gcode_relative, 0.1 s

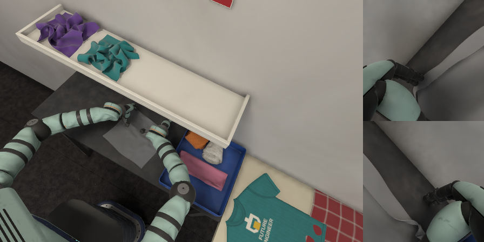R 659 -40 812, 5 0 -100, 100 0 5, 81, tips 13 -7 103, 18 89 104, 3 89 105. L 642 162 814, -1 0 -100, -100 0 1, 81, tips 13 6 104, 18 -88 105, 3 -90 105. Base. Camera 268 -220 1776, 45 11 -89, 46 -88 12

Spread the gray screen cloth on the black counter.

T1 G91 G1 X0.0 Y0.0 Z0.0 A0.0 B0.0 C0.0 S80.2
T1 M100 (thumb) -1.7 0.8 0.1
T2 G91 G1 X2.7 Y-0.5 Z0.6
